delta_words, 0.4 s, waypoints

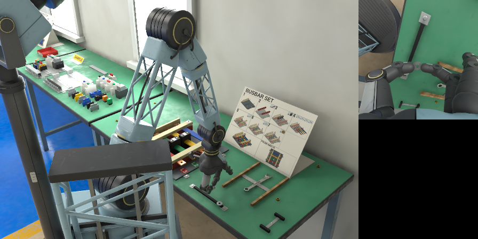R 99 1017 1213, 2 100 4, 52 -4 85, 14, tips 0 -21 158, 30 111 167, 0 16 159, -30 114 166. Base. Camera 1066, -2 49 87, 100 4 0

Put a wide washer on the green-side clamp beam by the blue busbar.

R right 15 up 30 away 92 tipnear 1 ccw 10 close 14t500501500i500500500m500498499r500500500 B500500500
